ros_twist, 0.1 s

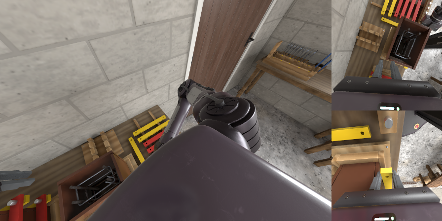R 216 8 122, 15 52 -84, -97 26 -1, 30. L 460 192 408, 0 -26 -97, -100 -1 0, 21. Base. Camera 102 -56 811, 38 -46 -80, -77 -64 0

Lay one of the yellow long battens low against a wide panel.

right_twist: {linear: {x: 0.017, y: -0.003, z: -0.008}, angular: {x: 0.00, y: 0.00, z: 0.00}}
right_gripper: {position: 0.000}
left_twist: {linear: {x: 0.000, y: 0.000, z: 0.000}, angular: {x: 0.00, y: 0.00, z: 0.00}}
left_gripper: {position: 0.021}
cmd_vel: {linear: {x: 0.000, y: 0.000}, angular: {z: 0.00}}
